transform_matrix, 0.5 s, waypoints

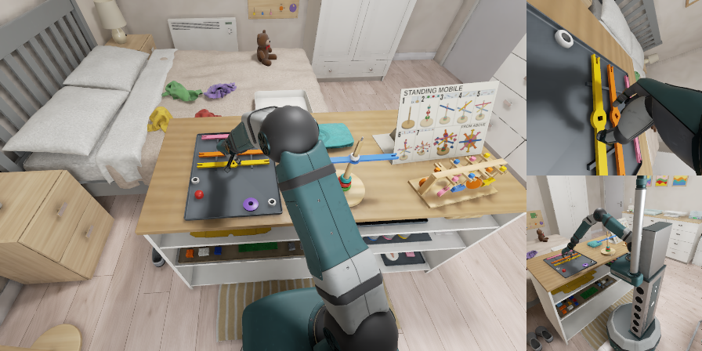R 694 228 830, 25 -24 -94, 72 70 2, 38, tips 15 11 125, 15 83 126, 7 44 74. Base. Head -5 50. Camera 16 166 1520, 64 -6 -77, -10 -100 0
matrix: -0.650 0.719 0.248 0.694 0.679 0.695 -0.235 0.228 -0.342 0.015 -0.940 0.830; gripper: 0.038; thumb: 0.015 0.011 0.125; index: 0.015 0.083 0.126; middle: 0.007 0.044 0.074
base: 0.000 0.000 0.000
head: -0.096 0.874

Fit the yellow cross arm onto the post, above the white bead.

matrix: -0.647 0.721 0.248 0.694 0.682 0.692 -0.235 0.227 -0.341 0.017 -0.940 0.804; thumb: 0.015 0.010 0.124; middle: 0.007 0.043 0.074
base: 0.000 0.000 -0.001
